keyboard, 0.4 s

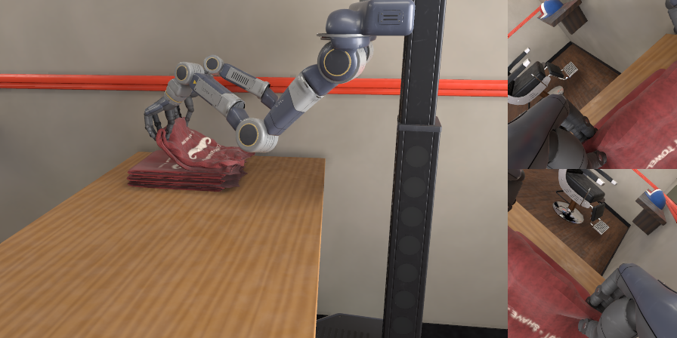R -262 345 1783, -5 100 -7, -100 -5 -3, 4, tips 15 28 124, 21 47 125, 3 47 125, -13 47 122, -27 49 110. L -297 346 1586, -2 100 8, 94 5 -33, 5, tips 15 -27 124, 21 -47 124, 4 -46 125, -12 -47 122, -28 -49 109. Base. Camera 1309, 0 28 96, 100 0 0

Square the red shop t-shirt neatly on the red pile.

R> a4 f3 s1 x4 L> a4 f2 x5
